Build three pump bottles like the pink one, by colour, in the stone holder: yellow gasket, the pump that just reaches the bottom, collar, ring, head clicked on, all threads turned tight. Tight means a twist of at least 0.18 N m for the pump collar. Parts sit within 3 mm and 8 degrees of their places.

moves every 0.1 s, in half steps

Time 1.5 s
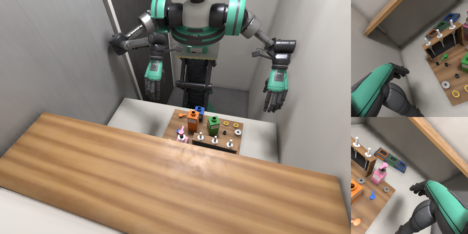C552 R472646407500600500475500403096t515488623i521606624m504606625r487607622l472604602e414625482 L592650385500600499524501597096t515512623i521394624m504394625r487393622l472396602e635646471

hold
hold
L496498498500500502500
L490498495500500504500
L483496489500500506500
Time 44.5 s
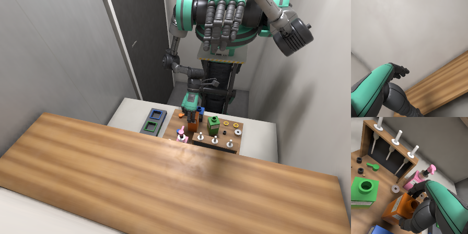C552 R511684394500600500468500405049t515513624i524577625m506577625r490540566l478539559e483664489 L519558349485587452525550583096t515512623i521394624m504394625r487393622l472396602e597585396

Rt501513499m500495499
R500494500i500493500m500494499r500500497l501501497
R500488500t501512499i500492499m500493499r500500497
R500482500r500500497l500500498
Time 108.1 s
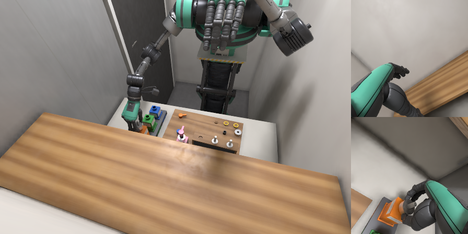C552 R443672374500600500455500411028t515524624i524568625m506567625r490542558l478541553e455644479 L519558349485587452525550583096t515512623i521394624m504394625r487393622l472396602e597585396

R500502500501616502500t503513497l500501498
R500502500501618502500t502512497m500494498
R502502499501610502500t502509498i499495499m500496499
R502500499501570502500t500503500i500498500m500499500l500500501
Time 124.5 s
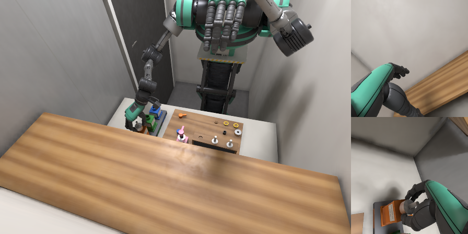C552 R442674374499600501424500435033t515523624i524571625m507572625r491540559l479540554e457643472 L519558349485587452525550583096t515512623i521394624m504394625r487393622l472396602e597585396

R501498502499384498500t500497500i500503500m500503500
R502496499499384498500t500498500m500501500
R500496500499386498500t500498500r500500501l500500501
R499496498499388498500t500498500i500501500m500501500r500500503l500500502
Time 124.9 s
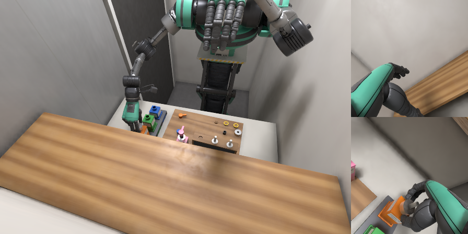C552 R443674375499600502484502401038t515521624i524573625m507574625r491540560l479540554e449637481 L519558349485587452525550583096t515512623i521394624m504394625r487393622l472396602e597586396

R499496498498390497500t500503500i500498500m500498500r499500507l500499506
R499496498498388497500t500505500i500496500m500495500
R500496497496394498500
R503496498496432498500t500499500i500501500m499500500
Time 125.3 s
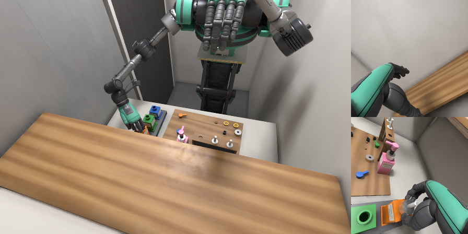C552 R443673374500600500563500423032t515523624i524570625m507570625r490540566l478539560e449632472 L519558349485587452525550583096t515512623i521394624m504394625r487393622l472396602e597586396

R502498499499482498500t500505499i499499500m500499499r500501499l501500499
R500502503501544502500t501510498i499496500m500497499r500500497l501500497
R500502503501588502500t501514497i499494499m500494498
R501502504500608500500r500500497l501500497
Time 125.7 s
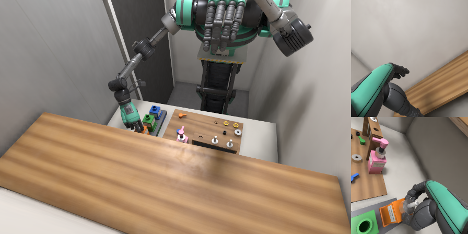C552 R442674374499600501541501409029t514526624i524570625m506570625r490540564l479539558e448633476 L519558349485587452525550583096t515512623i521394624m504394625r487393622l472396602e597586396

R501504502500610500500t502512497i499493498m500493498r500500497l501501497
R503504498500610500500
R502502496500612500500r500500497l500500498
R500502497500614500500t503513497r500501497l500500498
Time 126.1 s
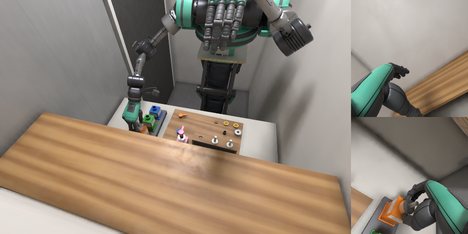C552 R443674374500600501465501406029t514525624i524569625m507569624r490540561l479540555e449637481 L519558349485587452525550583096t515512623i521394624m504394625r487393622l472396602e597586396

R500502500501616502500
R500502500501616502500m499495499r500501497l500501498
R502502499501610502500t502511498i499495499m499496499
R502502499501572502500t500504500i500498500m500498500r500499500l501500500
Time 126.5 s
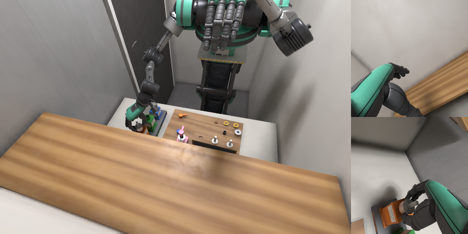C552 R443674374500600499406500467029t515525624i523569625m506569624r490541557l479540552e459643469 L519558349485587452525550583096t515512623i521394624m504394625r487393622l472396602e597586396

R502500499503522500500t500499500i500501500m501500500r500500502l500499501
R498498501503462500500t500499500i500501500m501501500
R500498503502416499500t500498500i500502500m500502500r500500501
R500498503500392500500t500498500i500503500m500503500
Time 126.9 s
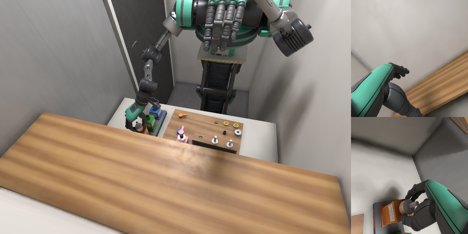C552 R443674374500600501421500438033t515523624i524571625m507571625r490540559l478539553e457642472 L519558349485587452525550583096t515512623i521394624m504394625r487393622l472396602e597586396

R501498502499386498500t500498500m500503500
R501498502499384498500i500501500
R500498500499386498500t500498500i500501500r500500502l501500502
R499496498499388498500t500498500m500501500
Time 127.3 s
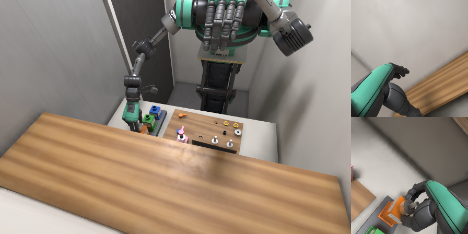C552 R443674374499600501490501401038t514521624i524573625m507574625r490540560l479539554e448637482 L519558349485587452525550583096t515512623i521394624m504394625r487393622l472396602e597586396

R499496498499390498500t500502500i500499500m500499500r500500506l500500506
R497498500498388497500t501505500i500496500m500496500l500500505
R499498498498388497500
R503496498496424498500t500503500i500496500m500496500
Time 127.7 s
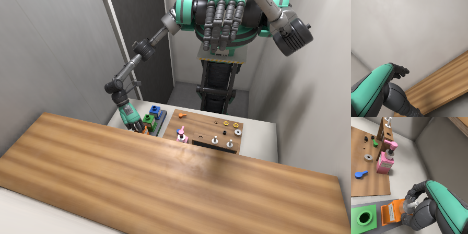C552 R442674374500600501562501421032t516524624i524571625m507571625r490540565l479539560e449632472 L519558349485587452525550583096t515512623i521394624m504394625r487393622l472396602e597586396

R503496498497472500500t500503499i500499500m500499500
R500500503500532500500t500509498i499498500m500497499r500501498l500500498
R498502504501580502500t500514496i499496499m500495498r500500497l501500497
R501504504500604500500t501513497
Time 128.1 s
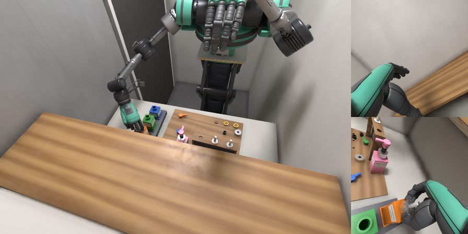C552 R442674374499600501544501410030t515526624i523570625m507571625r490540564l479539558e448633475 L519558349485587452525550583096t515512623i521394624m504394625r487393622l472396602e597586396

R503502500500610500500t501513497i500494498m499493498r500500497l501501497e503530549
R502504499500612500500i500494499r500500497
R500504497500614500500l500500498
R499502498500614500500r500500497l500500498
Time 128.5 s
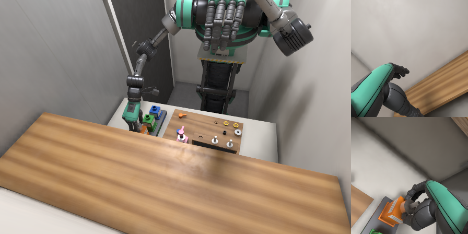C552 R443674374500600500459500409029t514526624i524569625m506571625r491540560l479540555e450639481 L519558349485587452525550583096t515512623i521394624m504394625r487393622l472396602e597586396

R499502498501614502500
R499504498501614502500i499495499r500501497l500501498
R500504500503614500500
R501502502503584500500
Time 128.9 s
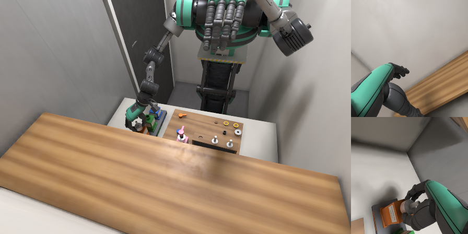C552 R443674374500600499406500465029t514526624i524569625m506571625r491541557l479541553e460644469 L519558349485587452525550583096t515512623i521394624m504394625r487393622l472396602e597586396

R503502500503540500500r499501499l500501498
hold
Rt502511498i499496499r499501499
Rm500494499
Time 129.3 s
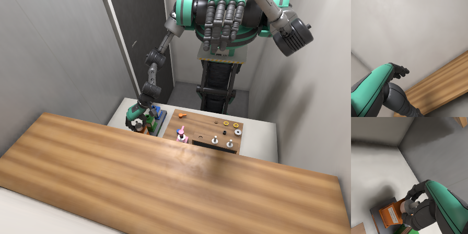C552 R443674374500600500404500473029t514526624i524569625m506570625r490542557l478541551e463644465 L519558349485587452525550583096t515512623i521394624m504394625r487393622l472396602e597586396

R500500500501498502500t501505499i500498499m500497499
R500500500500494500500t499500500i501500500m500501500
R500500500500464500500t499499500i500501500
R498498501502424499500t500498500i500502500m500502500
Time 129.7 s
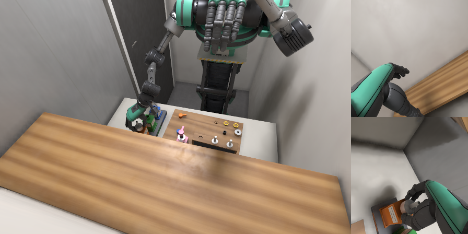C552 R443674374500600500407500464031t515524624i524570625m506572625r490542556l478542551e461644467 L519558349485587452525550583096t515512623i521394624m504394625r487393622l472396602e597586396

R497496502500396500500t500498500i500503500m500502500
R500496503499386498500t500497500i500503500m500503500
R501496502499384498500m500501500
R500496500499384498500t500498500r500500502l500499501
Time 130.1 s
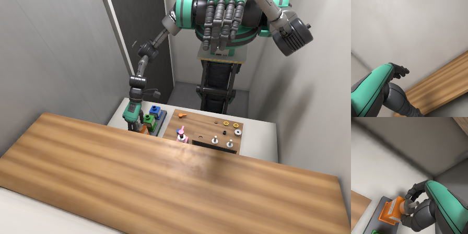C552 R443674375499600502458501409037t514522624i524573625m506574625r490542556l478542551e452640480 L519558349485587452525550583096t515512623i521394624m504394625r487393622l472396602e597586396

R499498498498388497500t500498500i500501500m500501500l500499503
R499496498496390498500t501500500m500500501r500499506l501498508
R499496498496390498500t501504500i500496500m500496500r500498508l501498508
R499496498499388498500
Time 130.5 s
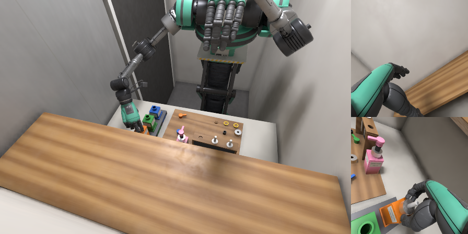C552 R443674375499600501534501406037t515521624i524573625m506574625r490541562l479539558e449635477 L519558349485587452525550583096t515512623i521394624m504394625r487393622l472396602e597586396

R500496497498414497500m500495500
Rt500501500i499500500m500499500
R501500502500520500500t500506499i499498500m500498499r500501499l500501499
R500502503501574502500t500512497i499496499m500496498r500500497l501500497
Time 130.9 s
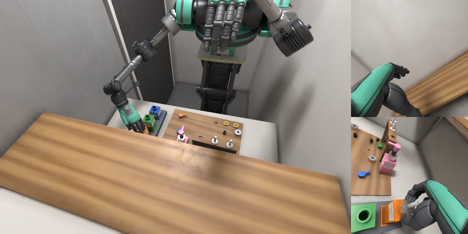C552 R443674374500600500561500421032t515524624i523570625m506571625r490540565l479539560e450632470 L519558348485587452525550583096t515512623i521394624m504394625r487393622l472396602e597586396

R500502503501602502500t501513497i500495499m500494498
R501502502498610501500t502513497i500494498m500493498r500500497l501501497
R503502500498610501500i499493499r500500497l501501497
R503502498500612500500i499494499
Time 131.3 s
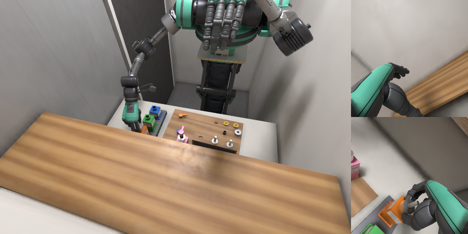C552 R443674375499600501492501400029t515526624i524569625m506569625r490540561l479540556e448636482 L519558349485587452525550583096t515512623i521394624m504394625r487393622l472396602e597586396

R500502497500614500500r500501497l500500498
R500502497500614500500
R500502500500614500500r500501497l500500498
R500504500501616502500
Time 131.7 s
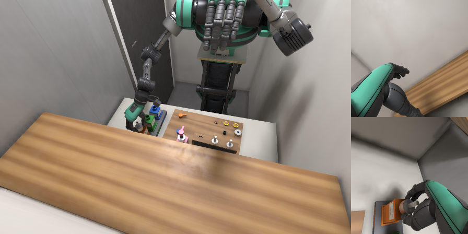C552 R443674374500600499417500445029t515526624i524569625m506569625r490541558l479540553e455642475 L519558349485587452525550583096t515512623i521394624m504394625r487393622l472396602e597586396

R502502499503590500500t501506499i499497500m500497500r500500499
R502500499503544500500t499500500i499500500m500500501r500500501l500500501
R498500501503486500500t500499500i500501500m500501500
R498498501503434500500t501499500i500502500m500501500
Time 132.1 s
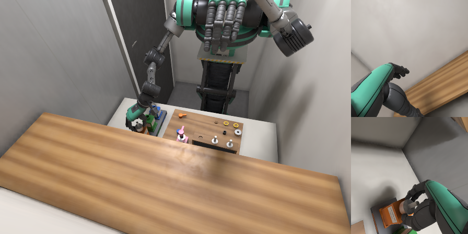C552 R443674374499600500408500460032t514524624i523570625m506571625r490541559l478540554e461644467 L519558349485587452525550583096t515512623i521394624m504394625r487393622l472396602e597586396

R500498503500400500500t501498500i500502500m500502499e446484573
R501498502499388498500t500498500i500503500m500503500
R501498502499384498500t499497500
R500498500499384498500m500502500
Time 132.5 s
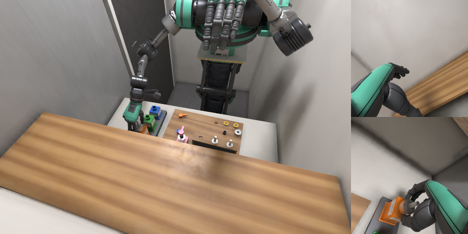C552 R443674375499600501464501407037t515521624i523573625m506574625r490541559l478540554e451639480 L519558349485587452525550583096t515512623i521394624m504394625r487393622l472396602e597585396

R500496500499386498500t500498500i500501500r500500502l500500502
R499496498499390498500i500501500m500501500r500499504l501499503
R499498498498390497500t501505500i500496500m500496500r500499507l501499505
R499498498498388497500t500504500
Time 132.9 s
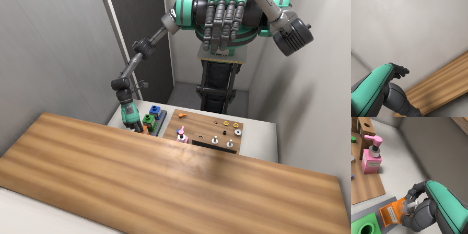C552 R442674375499600501540501408035t515522624i524572625m506572625r490540564l479539558e448634478 L519558349485587452525550583096t515512623i521394624m504394625r487393622l472396602e597586396

R503496498498408497500t500504500i500496500m500496500
R503496498499452498500t500501500i500499500m500499500
R500498500500506500500t501507499i500498499m500498499r500501499l500501499
R500502503501556502500t501512498i499495499m500496499r500500497l500500497
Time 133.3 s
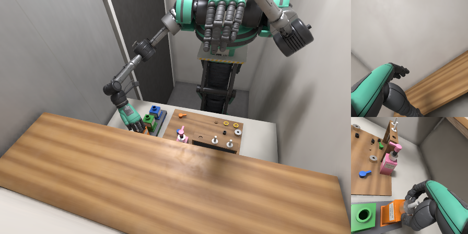C552 R443674374500600501559501419031t515524624i524570625m506571625r490540565l479539559e450631470 L519558349485587452525550583096t515512623i521394624m504394625r487393622l472396602e597585396

R500504503501588502500t501513497m500495498l501500497
R501504502500602500500t502513497i499493499m500493498r500500497l501500497
R500504500498604501500r500500497l501501498
R502504499498602501500m500492498r500500497l500500498
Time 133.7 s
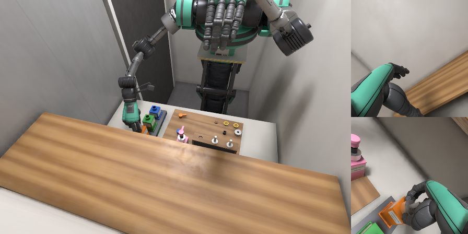C552 R443674374500600500493500400028t513526624i523567625m507571625r490540561l479540555e447635481 L519558349485587452525550583096t515512623i521394624m504394625r487393622l472396602e597585396

R499504498500602500500r500500497l500500498
R497504500500604500500t506513497i500497499r500500497l500500498
R497504502501606502500t506514497m499490498l500501498
R498504501501606502500t503511498i500498500r500501498l500501498
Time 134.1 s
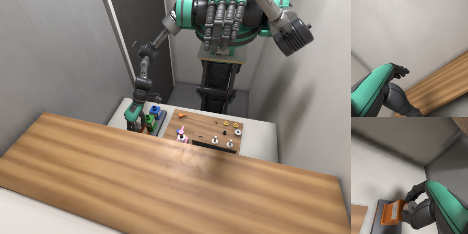C552 R443675374500600500435500424022t517530623i523563624m507571625r491540558l479540553e452640478 L519558349485587452525550583096t515512623i521394624m504394625r487393622l472396602e597585396

R498502501501586502500t499504499i500499500m499494499r500500499l500500499
R498500504t498498500i499500500m500499499r500500501l500499501
R498498504504510502500t498496500i500502500m500501499
R498496504503498500500t498496500i500503500m500502499
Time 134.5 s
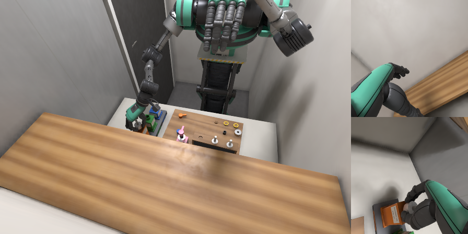C552 R443674374500600500412499452025t517528623i523564624m507572625r491540559l478539553e458642471 L519558349485587452525550583096t515512623i521394624m504394625r487393622l472396602e597585396

R500496503503482500500t498496500i500504500m500502499
R500498500500452500500t499497500i500504500m500503500
R500498500500426500500t499496500i500504500m500504500
R498498501500410500500m500501500
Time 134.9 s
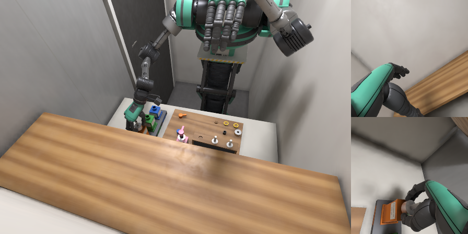C552 R443674374499600501435500424034t516523623i523569624m507575625r491540559l478539553e454641476 L519558349485587452525550583096t515512623i521394624m504394625r487393622l472396602e597585396

R498496501500424500500t499501501i501503502m499496501r499500507l500500506
R500498500497460500500i501504502m499496501
R502500499499490498500m499496501
Ri500498500m500499500
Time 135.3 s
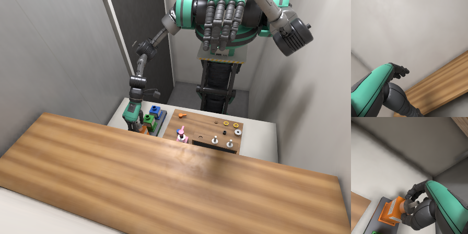C552 R443674374499600501457500410033t515524624i524573626m506572626r490540566l478539559e450638481 L519558349485587452525550583096t515512623i521394624m504394625r487393622l472396602e597585396

Rt500506499i499495499m500497499r500500499l501500500
Rt501512497i499492498m500495498r500500497l501500497
Rt501514497m500494498
Rt502524492i499488497m499489496r500500497
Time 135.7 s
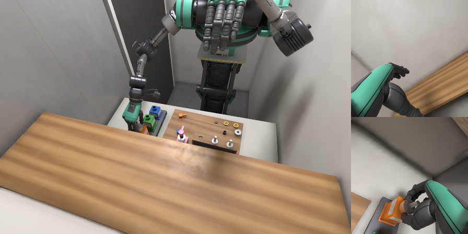C552 R443674374500600501457500410029t515526624i523570625m507571625r490540563l479539557e450638481 L519558349485587452525550583096t515512623i521394624m504394625r487393622l472396602e597585396

R500498500500504500500t504539482i498479493m499480492r500500497l500500498
R500498500500506500500t506547474i497474491m499475489l501501498
R500498500498506501500t506545475r500500497l501501498
R501498502498512501500t506545476r500501497l501501498
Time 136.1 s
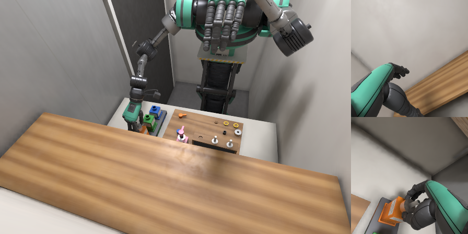C552 R443674374499600500453500412026t515529623i524569625m507571625r490540560l479540554e450639480 L519558349485587452525550583096t515512623i521394624m504394625r487393622l472396602e597585396

R501500502500528500500t505541480i497476492m498476490l500500498
R500500500500542500500t504535485i497480494m498481493r500501497l500500498
R500502500500548500500t505529489i497484496m499484495
R500502500501540502500t507522493i497489497m499487496r500501498l500501498
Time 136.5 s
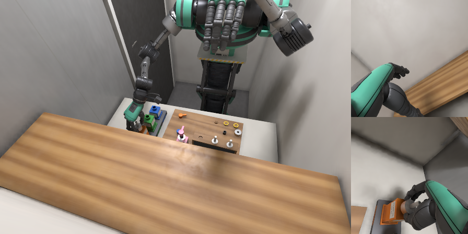C552 R443674374500600499430499428026t508528623i524567625m507572625r490541557l479540552e453641477 L519558349485587452525550583096t515512623i521394624m504394625r487393622l472396602e597585396

R500502500503522500500t510516496i498493498m499490497r500501499
Rt512512498i499496499m499492498
R498500501500502500500t513510498i499498499m499493498r500502499l500501500
Rt511512497i499497499m500492497
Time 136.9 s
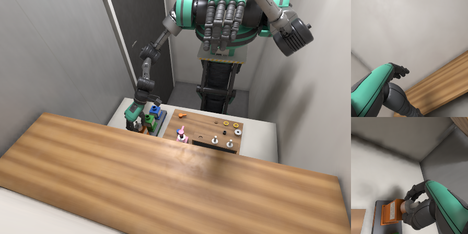C552 R443674374500600500426500432028t514526624i525568625m506571625r490542556l478542551e455641475 L519558349485587452525550583096t515512623i521394624m504394625r487393622l472396602e597585396

Rt509517495i498494498m500490496
R500500500t507526491i497488497m500486495
Rt508535485i497483495m499481493
Rt508538483i497481494m499480492
R498502501t509537484
Rt509535485i497482494m500481493
Rt509532487i497484495m500483494
Rt508527490i497487496m500486495
Rt508522493i497489497m500489496
